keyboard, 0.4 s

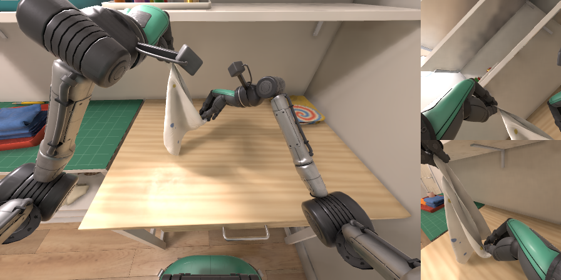R -24 291 382, -64 74 -19, -34 -5 94, 0, tips 17 44 124, 22 52 126, 2 47 126, -13 47 122, -28 49 109. L -101 106 375, -4 71 71, -17 69 -70, 0, tips 15 -41 125, 22 -52 126, 5 -48 124, -13 -47 122, -27 -49 109. Base. Head 0 36. Camera 457, 0 73 68, 100 0 0

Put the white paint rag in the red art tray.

R> a5 f3 k2 q1 j1 L> d2 r1
